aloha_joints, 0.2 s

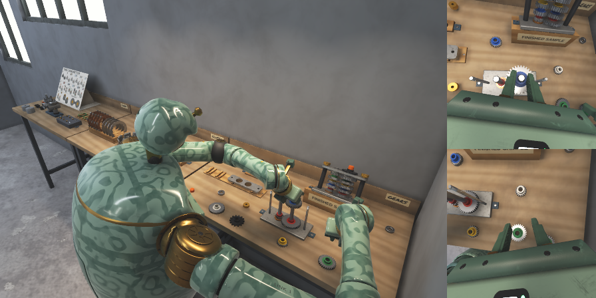R joints 77 57 -68 102 100 -78 -156, 570 -253 958, 39 32 -87, 64 -77 1, 41. L joints 86 -1 -81 89 83 -129 -41, 551 -49 988, 62 14 -77, 21 -98 0, 22. Torso joints 297. Base. Camera -52 -618 1648, 42 76 -49, 87 -49 -2
[1.508, -0.019, -1.418, 1.545, 1.456, -2.254, -0.722, 0.20, 1.339, 1.001, -1.178, 1.787, 1.737, -1.358, -2.720, 0.37, 0.297, 0.000, 0.000, 0.000]

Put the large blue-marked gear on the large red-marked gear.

[1.440, -0.015, -1.464, 1.525, 1.341, -2.165, -0.757, 0.01, 1.339, 1.002, -1.178, 1.787, 1.737, -1.357, -2.721, 0.37, 0.297, 0.000, 0.000, 0.000]
